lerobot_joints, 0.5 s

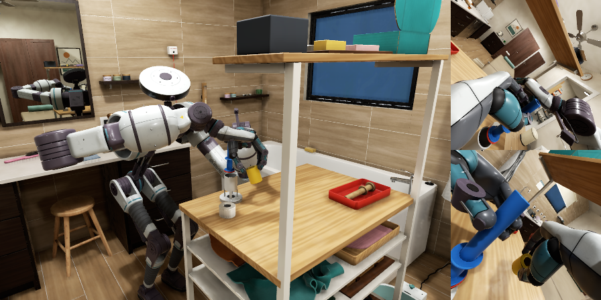R joints 141 58 -89 116 72 -50 23, 776 -142 177, 37 3 -93, 69 65 30, 34, tips 21 28 153, 30 82 154, 7 84 154. L joints 72 14 -21 131 45 -63 94, 653 -97 243, 0 -100 -3, -100 0 0, 16, tips 22 -40 153, 29 -76 154, 6 -76 155. Torso joints 282. Camera 1319 -942 519, -61 74 -28, 77 63 -2
{"right_j1.pos": 140.7, "right_j2.pos": 57.9, "right_j3.pos": -89.1, "right_j4.pos": 116.2, "right_j5.pos": 71.7, "right_j6.pos": -50.4, "right_j7.pos": 22.8, "right_grip.pos": 29, "right_thumb_x.pos": 20.7, "right_thumb_y.pos": 27.8, "right_thumb_z.pos": 153.3, "right_index_x.pos": 29.8, "right_index_y.pos": 81.7, "right_index_z.pos": 154.3, "right_middle_x.pos": 6.6, "right_middle_y.pos": 83.7, "right_middle_z.pos": 154.5, "left_j1.pos": 72.3, "left_j2.pos": 13.7, "left_j3.pos": -21.2, "left_j4.pos": 131.2, "left_j5.pos": 45.1, "left_j6.pos": -63.0, "left_j7.pos": 93.5, "left_grip.pos": 13, "left_thumb_x.pos": 22.0, "left_thumb_y.pos": -40.0, "left_thumb_z.pos": 152.6, "left_index_x.pos": 29.4, "left_index_y.pos": -76.2, "left_index_z.pos": 154.3, "left_middle_x.pos": 5.8, "left_middle_y.pos": -75.9, "left_middle_z.pos": 154.6, "t1.pos": 281.5}

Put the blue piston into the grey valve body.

{"right_j1.pos": 140.7, "right_j2.pos": 57.9, "right_j3.pos": -89.1, "right_j4.pos": 116.2, "right_j5.pos": 71.7, "right_j6.pos": -50.4, "right_j7.pos": 22.8, "right_grip.pos": 17, "right_thumb_x.pos": 20.6, "right_thumb_y.pos": 42.8, "right_thumb_z.pos": 150.4, "right_index_x.pos": 29.5, "right_index_y.pos": 73.6, "right_index_z.pos": 152.5, "right_middle_x.pos": 7.0, "right_middle_y.pos": 76.5, "right_middle_z.pos": 151.8, "left_j1.pos": 70.7, "left_j2.pos": 15.0, "left_j3.pos": -21.7, "left_j4.pos": 131.6, "left_j5.pos": 45.0, "left_j6.pos": -61.2, "left_j7.pos": 90.7, "left_grip.pos": 1, "left_thumb_x.pos": 23.9, "left_thumb_y.pos": -61.9, "left_thumb_z.pos": 144.8, "left_index_x.pos": 29.6, "left_index_y.pos": -61.9, "left_index_z.pos": 149.6, "left_middle_x.pos": 6.0, "left_middle_y.pos": -67.3, "left_middle_z.pos": 151.2, "t1.pos": 281.5}
